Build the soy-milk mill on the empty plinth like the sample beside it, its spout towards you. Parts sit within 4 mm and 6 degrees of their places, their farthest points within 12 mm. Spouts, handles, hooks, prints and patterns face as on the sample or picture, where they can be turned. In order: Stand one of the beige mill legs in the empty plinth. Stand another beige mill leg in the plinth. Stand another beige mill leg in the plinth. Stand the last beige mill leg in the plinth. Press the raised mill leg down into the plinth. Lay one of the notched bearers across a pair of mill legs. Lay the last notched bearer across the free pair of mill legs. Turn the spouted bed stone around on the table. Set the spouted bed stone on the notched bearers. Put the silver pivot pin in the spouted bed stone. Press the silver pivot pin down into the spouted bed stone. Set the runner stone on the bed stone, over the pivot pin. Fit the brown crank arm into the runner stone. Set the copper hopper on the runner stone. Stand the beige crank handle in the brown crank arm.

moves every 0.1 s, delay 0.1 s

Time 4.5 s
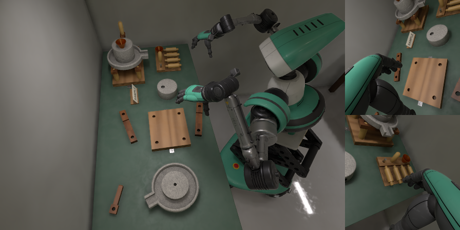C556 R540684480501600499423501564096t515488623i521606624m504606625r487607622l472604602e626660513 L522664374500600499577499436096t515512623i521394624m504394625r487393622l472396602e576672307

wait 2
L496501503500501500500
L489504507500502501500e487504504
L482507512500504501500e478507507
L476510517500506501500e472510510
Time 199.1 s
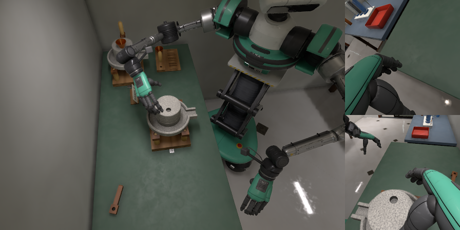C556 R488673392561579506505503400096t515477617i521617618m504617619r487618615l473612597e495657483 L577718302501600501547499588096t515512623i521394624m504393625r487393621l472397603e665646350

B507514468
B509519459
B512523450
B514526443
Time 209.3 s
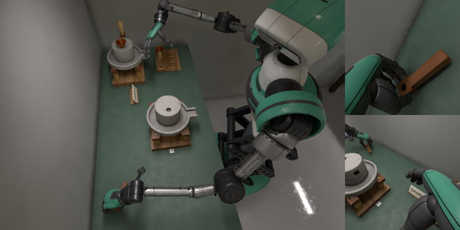C556 R485673466535579450416503447096t515477617i521617618m504617619r487618615l473612597e569657505 L443734295493596474596500473026t516472624i523432626m505431625r487438622l472436609e551687303

L525493516501516500500
L526495517501517500500
L527495517501517500500
L527496517501517501500
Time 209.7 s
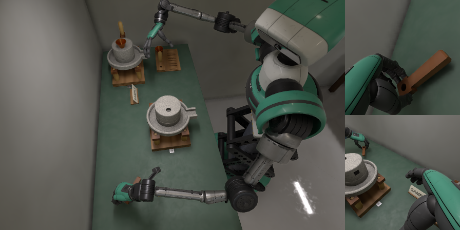C556 R485673466535579450416503447096t515477617i521617618m504617619r487618615l473612597e569657505 L454731302487596476588500452026t516472624i523432626m505431625r487438622l472436609e561690296

L527496517501517501500
L528497518500518500500
L529497519501518500500
L529498518501518500500
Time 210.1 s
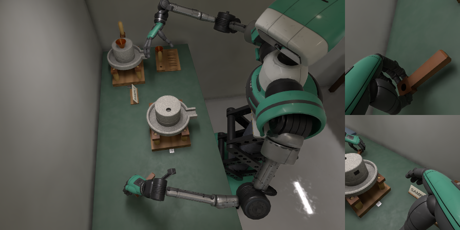C556 R486673466535579450416503447096t515477617i521617618m504617619r487618615l473612597e569657505 L465730309481596480573500432026t516472624i523432626m505431625r487438622l472436609e571690291

L530498518501519500500
L530498519501519500500
L530499520501519500500
L531499520501520500500
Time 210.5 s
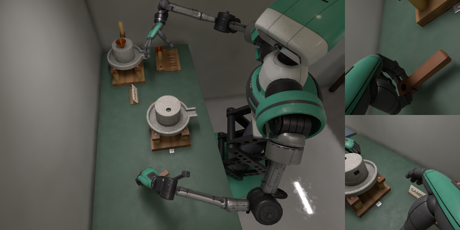C556 R486673466535579450416503447096t515477617i521617618m504617619r487618615l473612597e569657505 L477729317477596487553501415026t516472624i523432626m505431625r487438622l472436609e579689287

L531499519501520500500
L531499520501520500500
L531499520501520500500
L531500519501520500500
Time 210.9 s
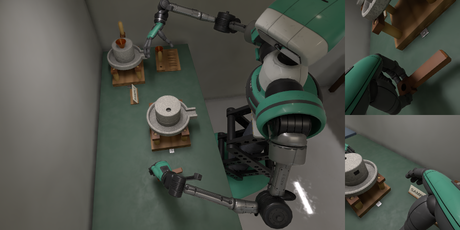C556 R486673466535579450416503447096t515477617i521617618m504617619r487618615l473612597e569657505 L490729325473596494527502404026t516472624i523432626m505431625r487438622l472436609e585687284

L530500519500519499500t506461481i497528489m500517493
L529500519500519499500
L529500518501519499500
L529501518501518500500i501527490m501515495
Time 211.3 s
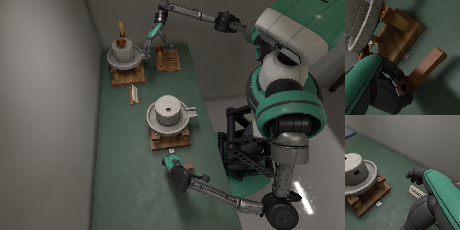C556 R486673466535579450416503447096t515477617i521617618m504617619r487618615l473612597e569657505 L502729333473596502500502400025t518472624i518431625m504433625r487438622l472436609e589686282

L528501517501517500500
L527501517501517500500t501461482m501513495
L526501517500517499500
L525502516500517499500
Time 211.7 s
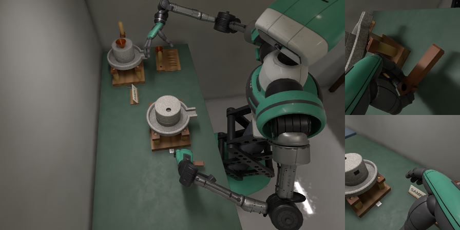C556 R486673466535579450416503447096t515477617i521617618m504617619r487618615l473612597e569657505 L514729341475596510475503403025t520472624i518431625m504434625r487438622l472436609e592685281

L524502516500516499500t499461482
L524503516501515500500
L524503515501515500500
L523504514501515500500
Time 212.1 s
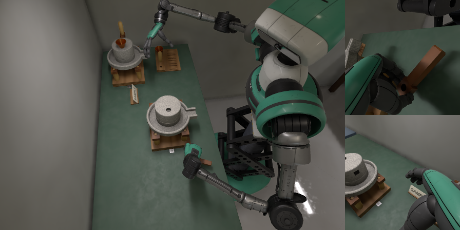C556 R486673466535579450416503447096t515477617i521617618m504617619r487618615l473612597e569657505 L524731348478596515454503411025t518472624i518431625m504433625r487438622l472436609e592684280

L521506514500514499500
L519508513500513499500t499461482
L515509510500510500500
L510510506500506500500
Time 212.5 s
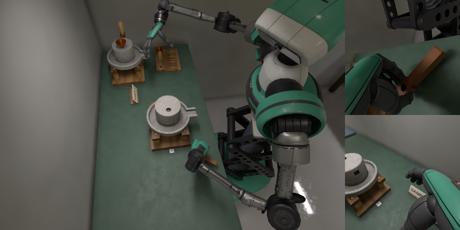C556 R486673466535579450416503447096t515477617i521617618m504617619r487618615l473612597e569657505 L532733353482596520438504422025t516472624i518431625m504433625r487438622l472436609e591684280

L505507503500503499500
Lm501516494
hold
hold
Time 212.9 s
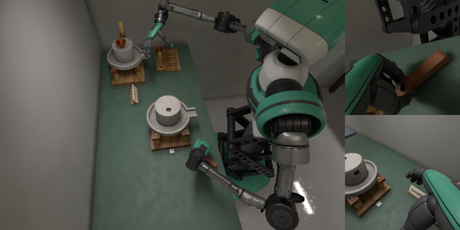C556 R486673466535579450416503447096t515477617i521617618m504617619r487618615l473612597e569657505 L534736354483596520435504424025t513472624i518432625m503431625r487438622l472436609e591685281

L500502500499500500500
L501504500498501500500
L501507500
L500508500
L500506500499500500500
